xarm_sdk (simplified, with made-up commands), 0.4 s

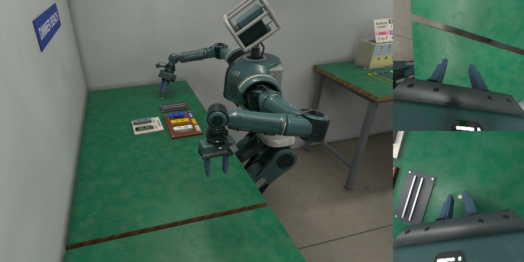R 500 -415 858, 39 35 -85, 67 -75 0, 24. L 250 518 942, 0 0 -100, 96 27 0, 50. Base. Camera 330 1312 1560, -2 -86 -50, -100 4 -2
right.set_servo_cartesian([499.9, -414.5, 858.0, -179.8, -31.9, 41.7])
right.set_gripper_position(186)
left.set_servo_cartesian([249.7, 518.1, 941.6, 179.8, 0.0, 105.4])
left.set_gripper_position(390)
base.move(0.0, 0.0, 0.0)

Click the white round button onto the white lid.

right.set_servo_cartesian([500.8, -414.8, 858.0, -180.2, -10.7, 41.6])
left.set_servo_cartesian([249.9, 518.1, 941.5, 179.8, 0.1, 105.4])
